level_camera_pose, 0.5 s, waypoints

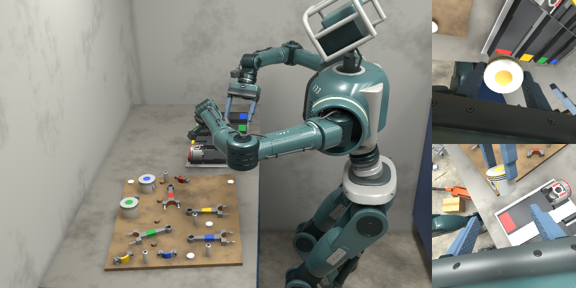R 46 843 1733, -26 77 -59, -91 0 41, 80. L -6 883 1635, 26 80 54, -23 -50 84, 57. Base. Camera 1025, -2 48 88, 100 4 0
R512711683474577441409500541080 L499721659526580554477450584057 B500500500

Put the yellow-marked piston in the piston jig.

R511711683474577441409500541080 L503719665532567567413491549047
